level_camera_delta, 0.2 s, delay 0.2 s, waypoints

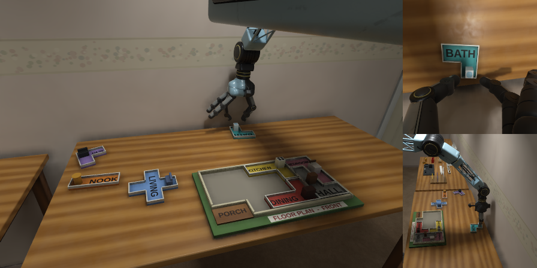R 165 414 964, -6 100 0, -99 -6 -9, 43, tips 0 -34 175, 30 122 159, 0 32 178, -30 125 157. Camera 491, 1 47 88, 100 -1 0

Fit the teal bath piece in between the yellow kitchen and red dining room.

R499532497500500500472t500512500i500503497m500487500r500500500
